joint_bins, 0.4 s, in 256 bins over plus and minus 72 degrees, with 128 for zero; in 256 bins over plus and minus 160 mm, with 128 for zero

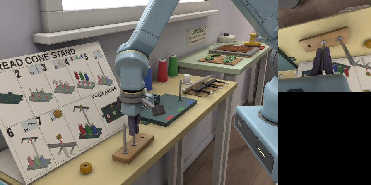R joints -14 39 -6 114 0 32 27, 522 80 62, 0 0 -100, 54 84 0, 6. Torso joints 503. Camera 504 806 420, 0 -95 -32, -100 0 -1

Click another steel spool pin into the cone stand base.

128 126 127 128 127 131 127 1 128
